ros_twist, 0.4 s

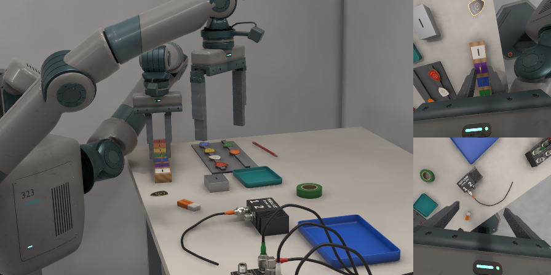R 581 98 1080, 0 0 -100, 0 -100 0, 128. L 210 336 908, 0 0 -100, -75 -66 0, 34. Camera 1378 -1037 1429, -57 78 -26, 81 58 -3

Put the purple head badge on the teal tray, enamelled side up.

right_twist: {linear: {x: 0.000, y: 0.000, z: 0.000}, angular: {x: 0.00, y: 0.00, z: 0.00}}
right_gripper: {position: 0.128}
left_twist: {linear: {x: 0.005, y: 0.000, z: -0.002}, angular: {x: 0.02, y: 0.00, z: 0.00}}
left_gripper: {position: 0.016}
